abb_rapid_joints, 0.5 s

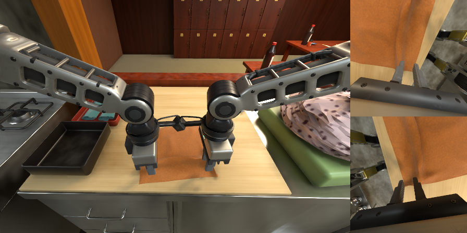R joints 112 28 -120 117 100 -64 -13, 362 -92 50, 0 1 -100, 100 7 0, 24. L joints 114 23 -122 117 102 -60 1, 352 65 50, 0 -3 -100, -99 -10 0, 24. Torso joints 474. Base. Head 0 40. Camera 125 0 415, 77 0 -64, 0 -100 0
T_ROB_R: MoveAbsJ [112.0,28.5,-120.1,117.1,99.8,-64.5,-12.9], vmax, fine, tool0;
T_ROB_R: g_MoveTo 24.0;
T_ROB_L: MoveAbsJ [114.4,22.9,-121.7,117.4,101.7,-60.0,1.2], vmax, fine, tool0;
T_ROB_L: g_MoveTo 23.8;
Set_torso [474.4];
Set_base [0.0,0.0,0.0];
Set_head [0.0,39.9];

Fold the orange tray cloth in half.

T_ROB_R: MoveAbsJ [108.6,26.2,-122.8,116.8,95.1,-61.0,-10.7], vmax, fine, tool0;
T_ROB_L: MoveAbsJ [110.6,19.1,-123.9,116.3,97.3,-57.9,5.3], vmax, fine, tool0;
Set_torso [473.4];
Set_base [-0.1,0.0,0.0];
